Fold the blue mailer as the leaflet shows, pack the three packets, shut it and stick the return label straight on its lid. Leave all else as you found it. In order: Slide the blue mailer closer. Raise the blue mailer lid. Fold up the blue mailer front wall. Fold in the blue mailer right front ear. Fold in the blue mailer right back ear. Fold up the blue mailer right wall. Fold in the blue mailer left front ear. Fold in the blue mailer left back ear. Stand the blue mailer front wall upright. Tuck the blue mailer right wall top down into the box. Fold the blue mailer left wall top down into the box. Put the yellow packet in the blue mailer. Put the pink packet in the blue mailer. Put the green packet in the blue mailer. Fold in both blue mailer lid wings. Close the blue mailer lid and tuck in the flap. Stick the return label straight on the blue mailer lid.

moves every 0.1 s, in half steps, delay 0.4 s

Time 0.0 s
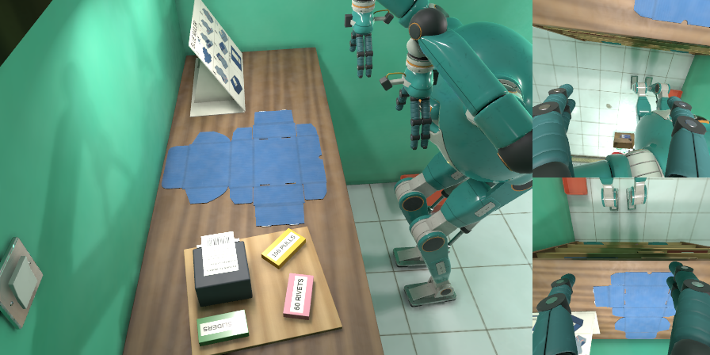C542 R558663548500600500508500400126t500425646i512574647m488574647e560619621 L574662468500600500492500600126t500575645i512426647m488426647e611639414

hold
B499502499
B496508498
B492515496
B488522494
B485528492
B483531491
B483532490
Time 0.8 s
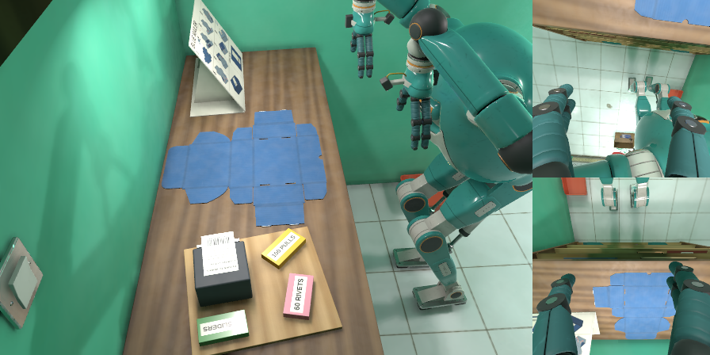C542 R559663546501600500507500400126t500425646i512574647m488574647e561619620 L574662467500600500493500600126t500575645i512426647m488426647e612639413

B483532491
B485529492
B487524493
B490518494
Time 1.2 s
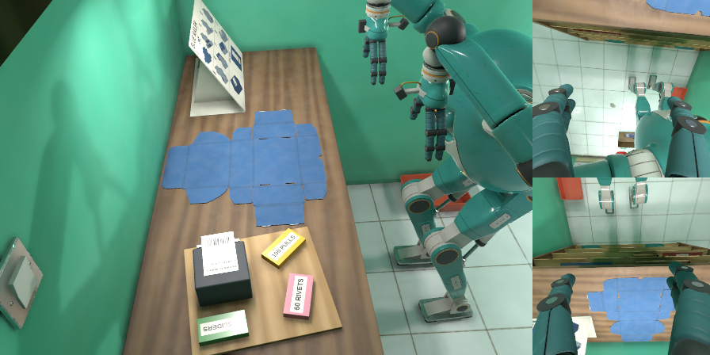C542 R567663536501600500505500400126t500425646i512574647m488574647e569619611 L580662457500600500495500600126t500575645i512426647m488426647e616639403

B494511497
hold
hold
hold
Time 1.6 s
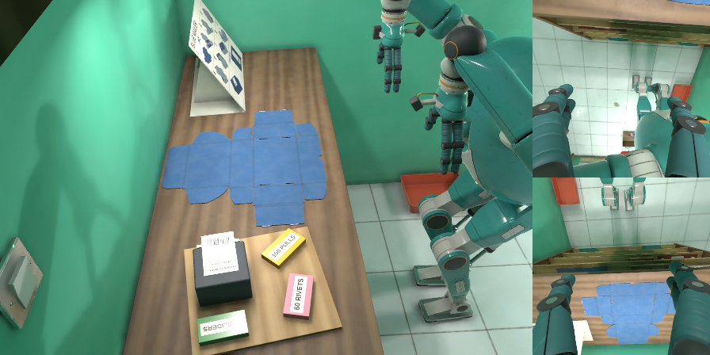C542 R574663526500600500502500400126t500425646i512574647m488574647e579619601 L585662447500600500497500600126t500575645i512426647m488426647e620639392

hold
hold
hold
hold
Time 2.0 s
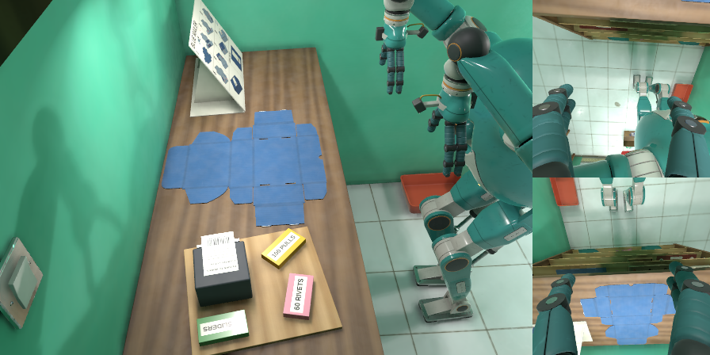C542 R575663526500600500502500400126t500425646i512574647m488574647e581619599 L586662446500600500498500600126t500575645i512426647m488426647e621639389

hold
R500494500e490508497 L500494500
R502480500e478514494 L502480500e498486500
R502462500500500502500e475508490 L502464500500500502500e500470500
R502450500e481494486 L502450500e504456502
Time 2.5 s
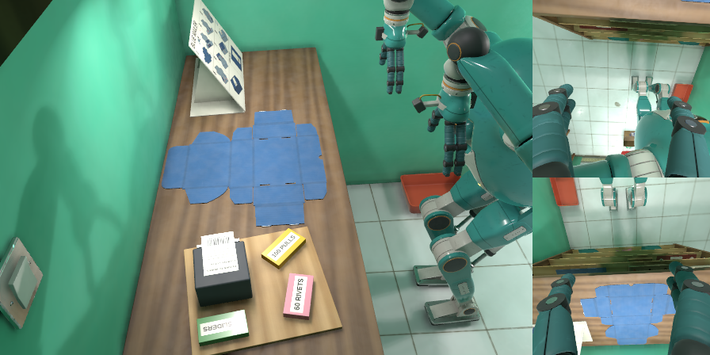C542 R575663525500600500502500400126t500425646i512574647m488574647e580619599 L586662446500600500498500600126t500575645i512426647m488426647e621639389

R502442500e487486485 L504440500500500502500e508444505
R502446500e493480487 L504446500e508446505
R502452500500500502500e501472490 L500452500e508450503
R502458500e505472492 L500456500e506456502
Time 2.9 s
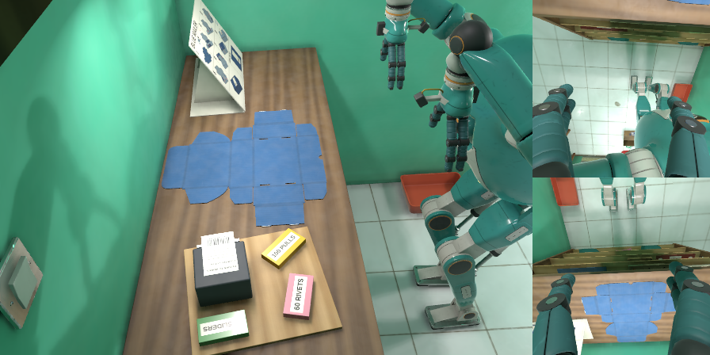C542 R575658525500600500502500400126t500425646i512574647m488574647e577621598 L586658446500600500498500600126t500575645i512426647m488426647e620636389

R500460500e507472492 L500458500e506458502
R500462500e507474492 L500462500e506462502
R498468500e507482492 L498468500e504466502
R496480500500500498500e506488494 L496478500e502472500
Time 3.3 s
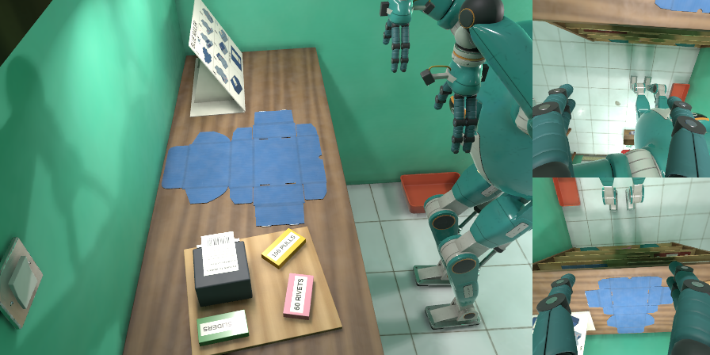C542 R576646525499600500502500400126t500425646i512574647m488574647e576616595 L587645446499600500498500600126t500575645i512426647m488426647e622624390

R494498500500500496500e502504494 L494496500500500498500e502484502
R494508500e496514496 L494506500500500496500e500496500
hold
hold
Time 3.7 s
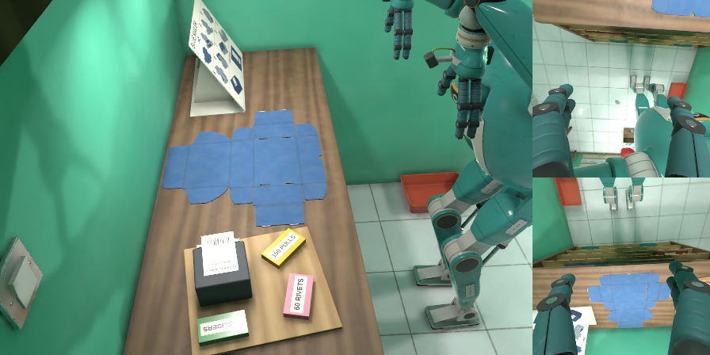C542 R576638525498600500502500400126t500425646i512574647m488574647e577611594 L587637446499600500498500600126t500575645i512426647m488426647e623616391

hold
R469522518488496501500t500502500i500498500m500498500e509504543 L486526503526488496500t500497500i500503500m500503500
R431548535478492502500t500511500i500489500m500489500e517516584 L467554505553476490500t500489500i500511500m500511500
R412560543472492502500t500512500i500488500m500488500e517538590 L457564505563470485500t500488500i500512500m500512500
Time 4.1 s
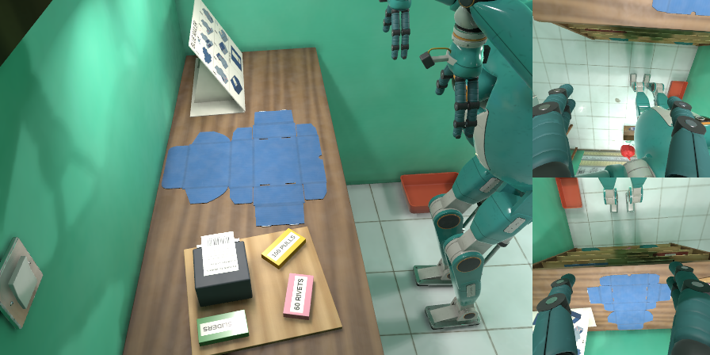C542 R574638525501600500502500400126t500425646i512574647m488574647e577612593 L586637446501600500498500600126t500575645i512426647m488426647e623614391

R410558541472492504500t500511499i500489499m500489499 L453564506564466483500t500489500i500511500m500511500
R410562541471494506500t500508499i500490499m500490499 L449568506562462481500t500492500i500511500m500511500
R408562541473496508500t500506500i500489500m500489500 L447568506560458481500t500494500i500511500m500511500
R404566543475498510500t500506500i500488500m500488500 L443566508558452480500t500495500i500511500m500511500
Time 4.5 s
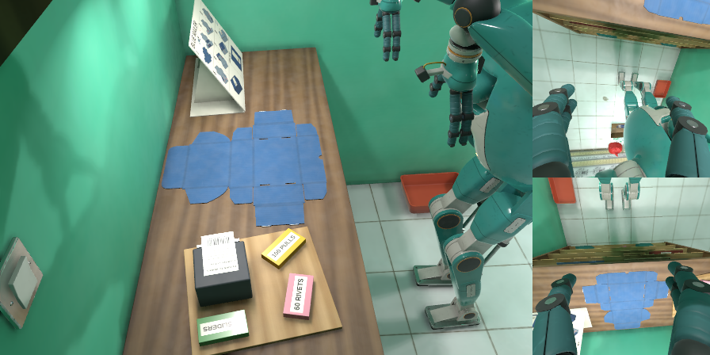C542 R567643529500600492505492400125t500428646i512570647m488570647e579614602 L583643447504598520489481597124t500571646i512430647m488430647e629616387

R402568544477500510500t500506500i500487500m500487500 L441566511554444480500t500494500i500511500m500511500
R402568544481500513500t500507500i500488500m500488500 L437564513552438482500t500493500i500511500m500511500
R400568542485502517500t500508500i500488500m500488500 L435560515549436484500t500492500i500511500m500511500
R403570540488506519500t500508500i500488500m500488500 L431554515547432486500t500492500i500511500m500511500
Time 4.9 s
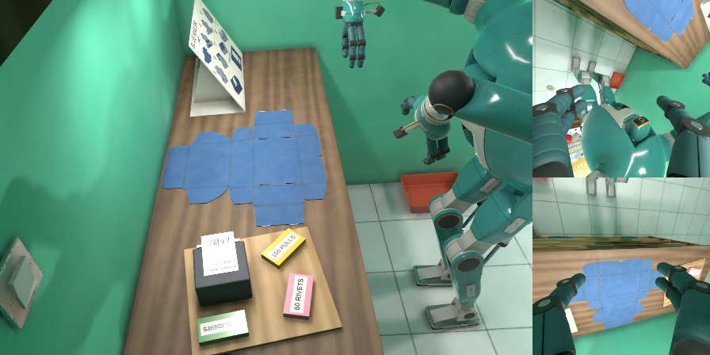C542 R547656537498595470511471405097t500441645i512555646m488555646e581627616 L572657449505578563459444572097t500559646i512445647m488445647e638620384

R404570541494506522500t500509500i500489500m500489500 L426550516545430486500t500491500i500512500m500512500
R409566539500506522500t500509500i500495500m500495500 L426546518543434485500t500491500i500505500m500505500
R413564535502508520500t500509500i500496500m500496500 L426542520539438485500t500491500i500505500m500505500
R421558530504506520500t500512500 L428538518535442485500t500490500i500503500m500503500
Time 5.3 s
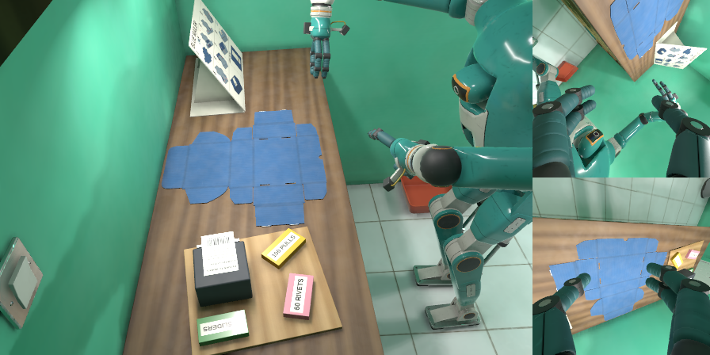C542 R525671546490589456514458410075t500449646i512541647m488541647e583640621 L558670452480549585428434521077t500551646i512458647m488458647e640624383

R428552526508506521500t500505499i500494499m500494499 L430534519533448485500t500498499i500504499m500504499e480604500
R430552527509506519500t500502500i500499500m500499500 L426532520534452481500t500489498i500511498m500511498
R426554528511506519500t500504500i500497500m500497500 L416532521536454473500t500498500i500501500m500501500
R436546523511504517500t500514497i500492498m500492498 L406532519537456463500t500488498i500507499m500507499
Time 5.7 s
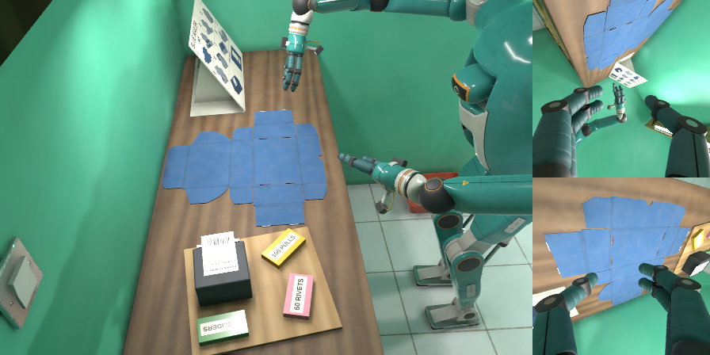C542 R505686554474586455516458411056t500459646i512532647m488532647e582649620 L541680455443527578425445464057t500541646i512467647m488467647e637634382

R467522509505502510500t500501500i500501500m500501500 L400526520534460453500t500500501i500495501m500495501e431608567
Rt500499500 L400520522528466446500e408552567
Ri500506501m500506501 L404518522523472440500e392502566
L410518521517478437500e386474569
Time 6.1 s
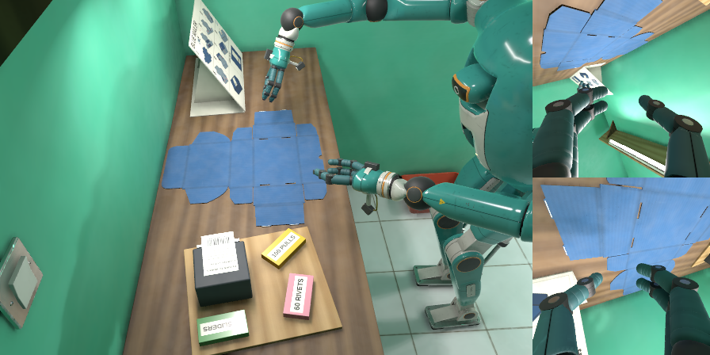C542 R488698561461584461518466408047t500465645i512529646m488529646e580654613 L524689459422522558438470428041t500532645i512474646m488474646e631662384

L414514519511480435500
L426514518507482438500
R500500500 L441508515502486448500
L451510510497488456500
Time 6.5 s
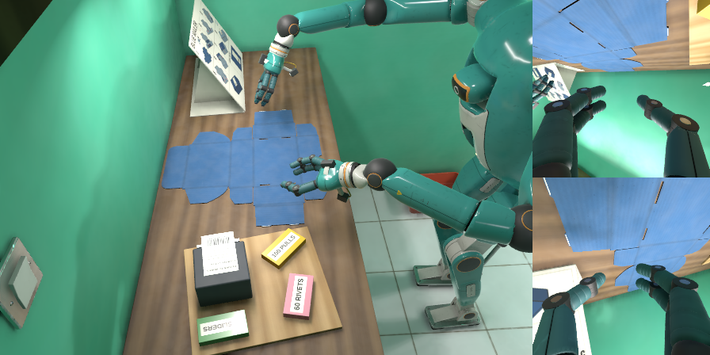C542 R484701562457583464518469407043t500469645i512529646m488529646e579655611 L503696462422544544455509411044t500531646i512470647m488470647e613674398

L469504506498492474500
L490502503499496490500
hold
hold
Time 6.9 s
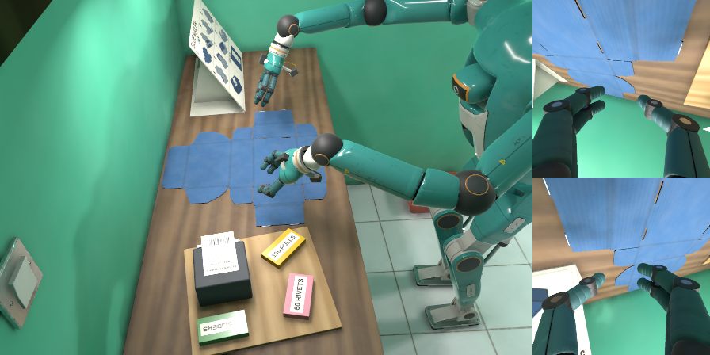C542 R484701562457583464518469407045t500469645i512530646m488530646e579655611 L488699466443572539476530408045t500532646i512469647m488469647e590665416

L498498498
hold
R490514497 L494516500
R474546494 L484550499
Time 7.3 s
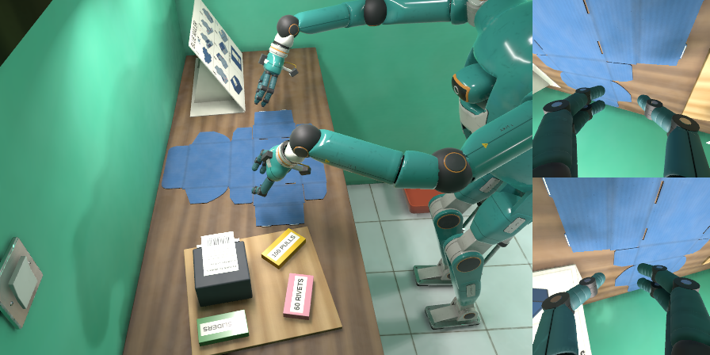C542 R484701562457583464518469407045t500469645i512530646m488530646e579655611 L484700467451579536483532407045t500532646i512469647m488469647e584661425

R465574491 L478580496
R469586491 L480590496
R480572494500500500500 L486576499498500500500
R494544498 L496546500
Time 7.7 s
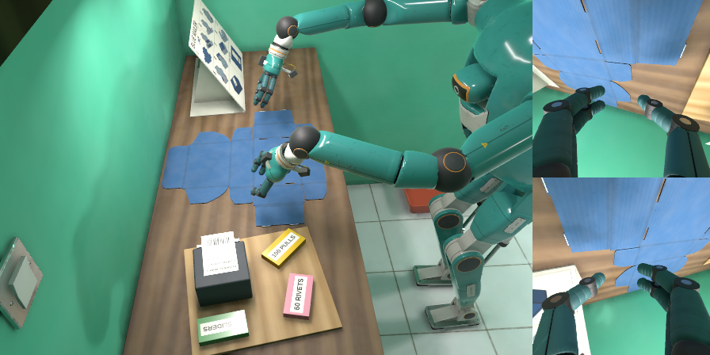C542 R482703562457582464518469407045t500469645i512530646m488530646e579656610 L483703467451579536483532407045t500532646i512469647m488469647e584661426

R506518500500500502500 L508518501
R526512504t500499501 L526508502
R546512506t500498501e527514584 L544504503
R562510507e535510593 L560504505
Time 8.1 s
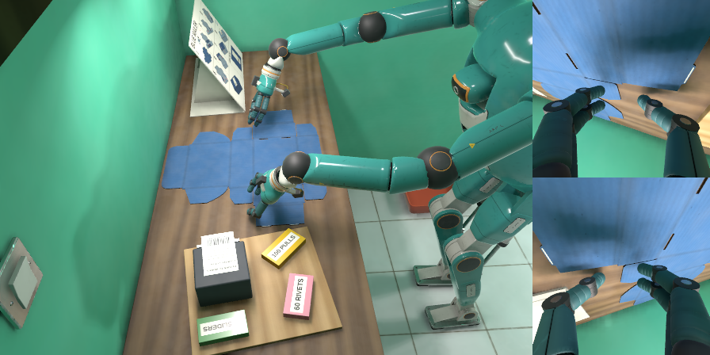C542 R476719560457582463518468407044t500469645i512530646m488530646e575662595 L479720467452580536482532407045t500532646i512469647m488469647e582667434

R576510508t500496501 L572504506t500501500
R588510509t500495501 L584502509e552512428
R594510509t500494502 L590504509e554508430
R596510510 L592504509
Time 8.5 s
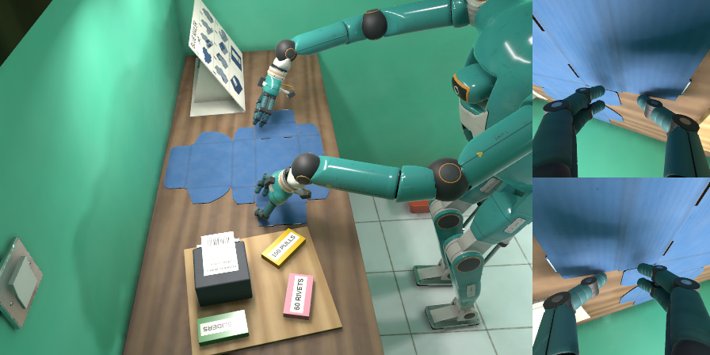C542 R482720561456582463519469407042t500471645i512530646m488530646e578664604 L486721467451580535483531406044t500531646i512469647m488469647e586671428

R592510507t500494502 L588504509
R584510507 L580504508t500502500
R574512506 L568504505
R562512507t500495501 L558504505
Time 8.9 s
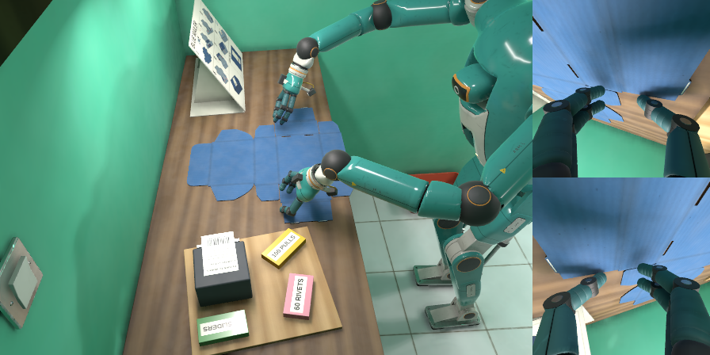C542 R500720562455582463519469407043t500470645i512530646m488530646e588664622 L504721469450579535483530406044t500531645i512469647m488469647e597674413

R546512504500500496500 L542504503
R526512502
L506504500
R508512503498500496500 Lt500502501
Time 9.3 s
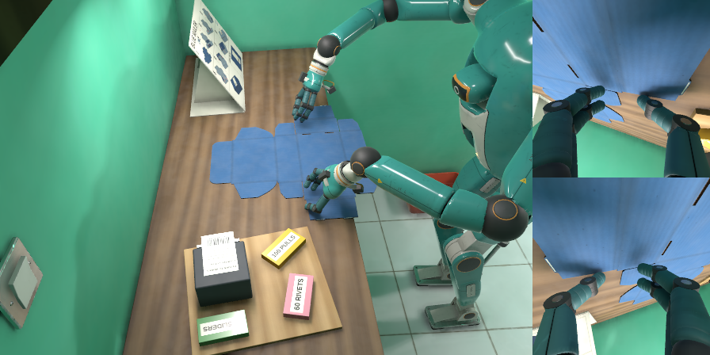C542 R516719564456582463519469407044t500469646i512530646m488530646e597663634 L520721470450579535483531406045t500531645i512469647m488469647e606675404

Lt500503501
Rt500495500
R498502502491504491500 L505492510502500494500
R476478500471506482500 L516466531505500488500
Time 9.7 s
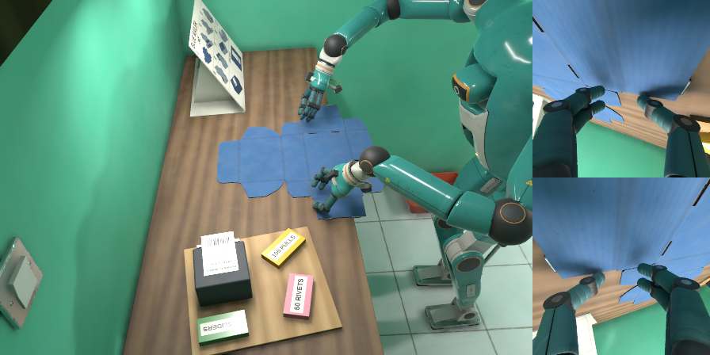C542 R520719564456582464520469407045t500468646i512530646m488530646e599663637 L523721471450579535483531406045t500531645i512469647m488469647e609675401

R452458494456508476500 L528450556505502484500t500501500
R435450483450510476500t500501500 L546456574505502484500t500499500
R428464472450510474500t500504499 L566476583505502484500t500498500
R424480466452508474500 L577488590505502482500
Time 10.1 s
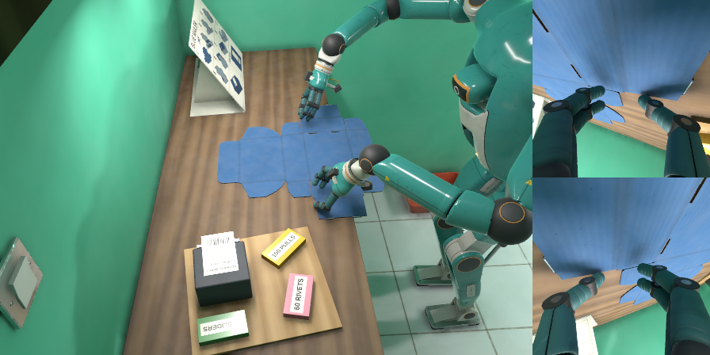C542 R519719564459582460517464408046t500467645i512530646m488530646e600663637 L525720472453580536484532407047t500533646i512469647m488469647e609675401

R434504469454508476500t500503500 L581494593505502482500
R452530478456510478500 L581502589505502484500
R471540490461510481500 L577508586505502484500
R486526497479506488500 L576514582505502484500
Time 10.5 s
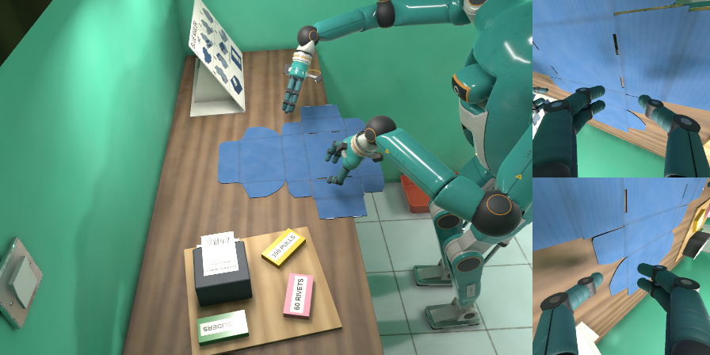C542 R504709559470569434501431427047t500467645i512530646m488530646e593666629 L536711489462584540486537408046t500532646i512469647m488469647e603673405

L570522576505502484500
R500502502500502500500 L559536563505502482500
L544544548503502484500
L522538524503500492500
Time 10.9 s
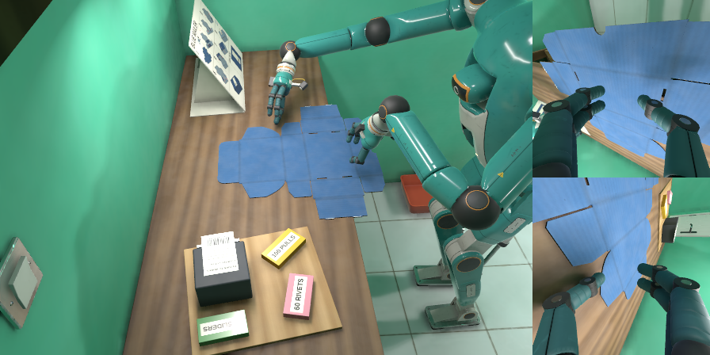C542 R495714554475550417486414452045t500469646i512530646m488530646e584673611 L554712508473586543490542410045t500532646i512469647m488469647e598678414

L506528506
L498526500
R499502490 L498524500
R497502466 L498514500
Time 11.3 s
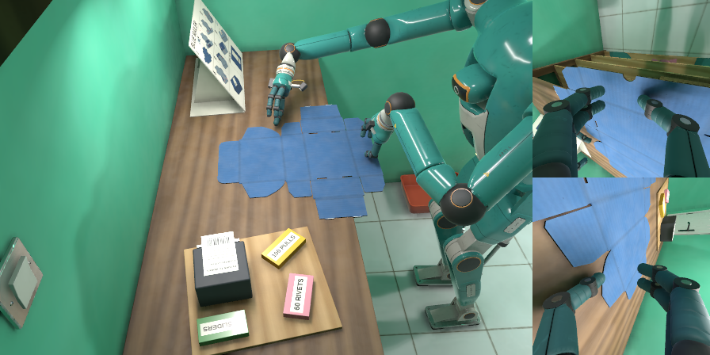C542 R495714554474550417485413453045t500469646i512530646m488530646e584674609 L566719521483587546494545411045t500532646i512469647m488469647e596685423

R495502439 Lt500501499
R494502429
R493502437 L500494500
R497500466 L502472500
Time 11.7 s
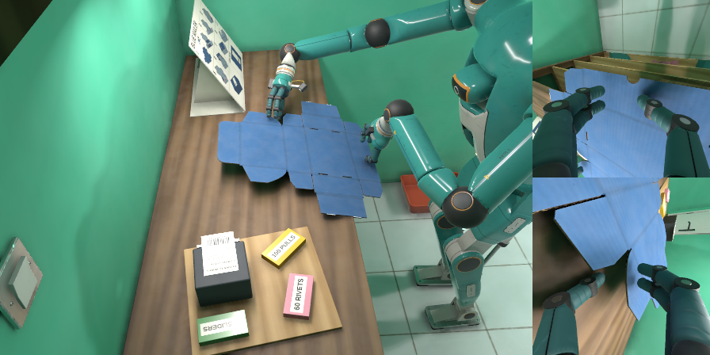C542 R495714551474550417485413452045t500469646i512530646m488530646e584674608 L565724521483587546494546411045t500531646i512469647m488469647e598688424

L496452500500500506500
L472442502498500528500t500501501
L440448503498500548500t500500501
L409470511499500558500
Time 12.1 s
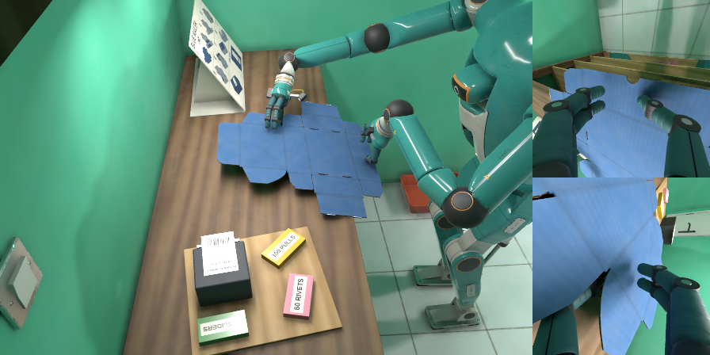C542 R494714539475550417485413452045t500469646i512530646m488530646e582675602 L566723521483587546494546411045t500531645i512469647m488469647e598688424

L394502516497500560500
L406536519497500560500
L435558515498500552500
L471560506500500530500
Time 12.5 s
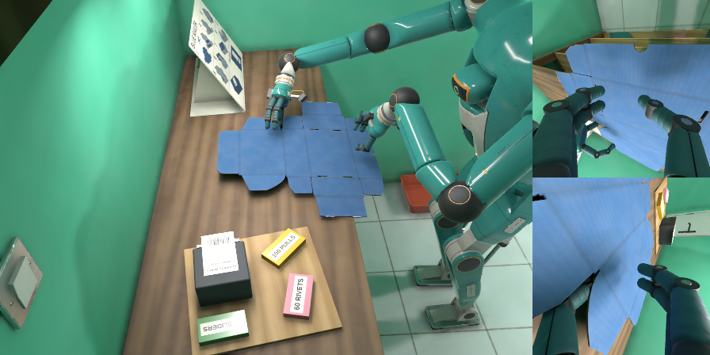C542 R494714539474550417485413452045t500468646i512530646m488530646e582675602 L553711522457578545481541411046t500532646i512469647m488469647e595683424

L494546502
L502532500500500500500
Lt500504501
Rt500502499
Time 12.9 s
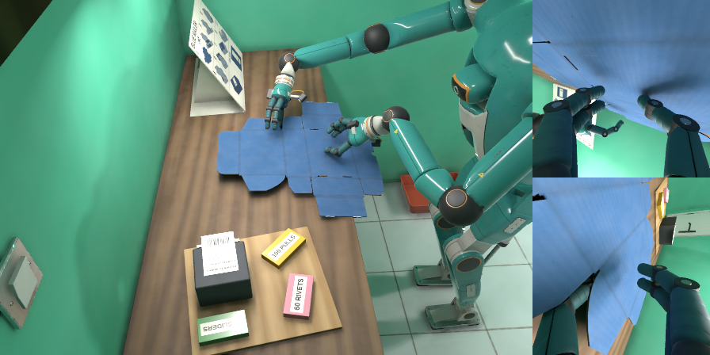C542 R494714539474550417485413452045t500468646i512530646m488530646e582675602 L537719525434560544468531410044t500531645i512469647m488469647e598690427

Lt500506502
R500494500500498504500t500503499
R508480501497492512500e506498521 Lt500507502
R518464501494484524500t500504499e515502537 Lt500508502
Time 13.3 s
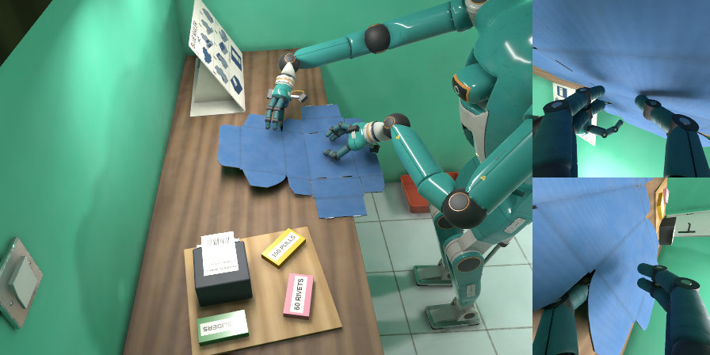C542 R494715539474550417485413453047t500467646i512530646m488530646e582675602 L537721524431558544467529410041t500528644i512469647m488469647e600693427

R534450503495478536500
R548444506494474546500t500505500 Lt500509502
R560446507496474554500
R568458505495476558500 Lt500509502
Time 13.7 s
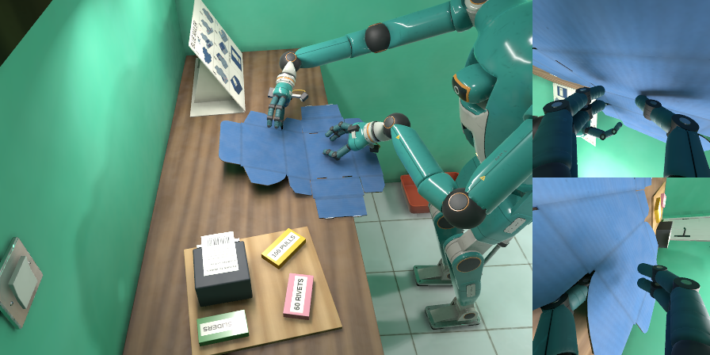C542 R496712539475547415493412454047t500466645i512530646m488530646e582675603 L537721524431558544467529410042t500528645i512469647m488469647e600693428

R574472506495478560500 L502524500t500510503
R576484504497480560500
R576498504505482559500t500504499
R574510504512484557500e561528537 Lt500510502
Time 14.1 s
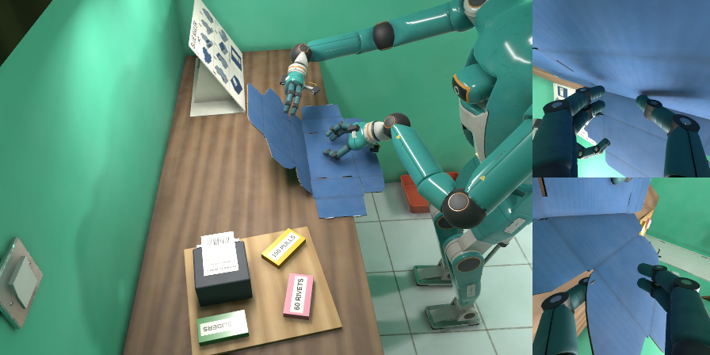C542 R507701540476534409533415459046t500468646i512530646m488530646e590680616 L537720525431558544467529410043t500529645i512469647m488469647e600693428

R570522504514484557500e558526529
R564530503514484555500e557530519 Lt500511502
R554534502512484549500t500503500e549532510
R540532503511488541500e540526505
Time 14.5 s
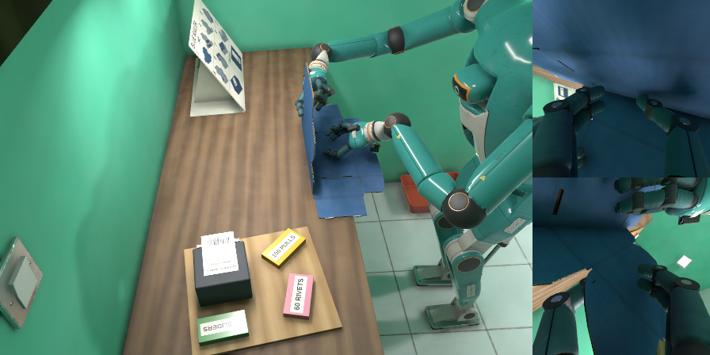C542 R526698541476525406576445466045t500469645i512530646m488530646e608691627 L537720525431557544467529410044t500530646i512469647m488469647e600693428

R520518502506494523500
R496500500500500498500 Lt500511502
R464478499491508465500 Lt500512501
R438464497484516443500
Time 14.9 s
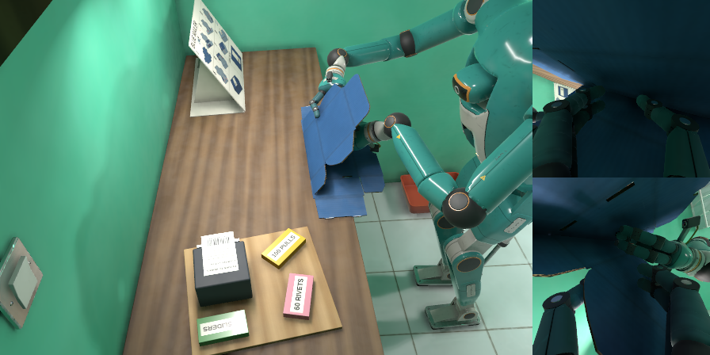C542 R537704542476524406593477471044t500469645i512530646m488530646e617696630 L537720525431557544467529410044t500530646i512469647m488469647e600693428

R420464496481518430500t500501500
R410476497484520426500t500499500e424454472
R406490495492520427500e420448466
R410504499497520432500t500498500e425448460
